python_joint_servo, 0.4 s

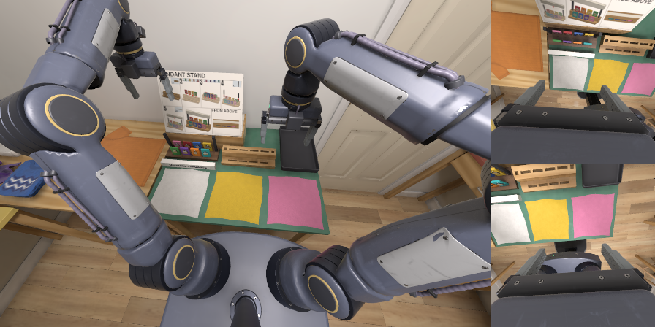R joints -30 14 9 86 -18 93 40, 370 -74 421, 0 0 -100, 0 -100 0, 110. L joints 0 25 -4 48 -19 104 -9, 506 352 447, 0 0 -100, 0 -100 0, 110. Torso joints 555. Base. Head 5 55. Camera 45 7 758, 57 5 -82, 9 -100 0
right.servo_j([-0.530, 0.241, 0.152, 1.504, -0.306, 1.624, 0.700])
right.gripper.move(0.110)
left.servo_j([-0.002, 0.443, -0.072, 0.840, -0.329, 1.824, -0.153])
left.gripper.move(0.110)
torso.move(0.555)
base.move(0.000, 0.000, 0.000)
head.move(0.089, 0.959)

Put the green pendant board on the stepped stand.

left.servo_j([0.040, 0.454, -0.055, 0.883, -0.330, 1.765, -0.291])
left.gripper.move(0.100)
head.move(0.089, 0.958)
